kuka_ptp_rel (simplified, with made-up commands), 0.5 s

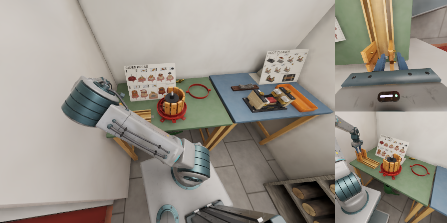R joints -60 47 -42 89 35 58 110, 535 309 162, 0 -1 -100, -98 20 0, 32. Torso joints 560. Base. Camera -6 127 763, 57 -19 -80, -32 -95 0

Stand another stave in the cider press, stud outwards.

PTP_REL {A1 0.71, A2 1.86, A3 1.11, A4 0.58, A5 1.41, A6 -2.25, A7 -1.03}
SET_torso({t1 -0.8})
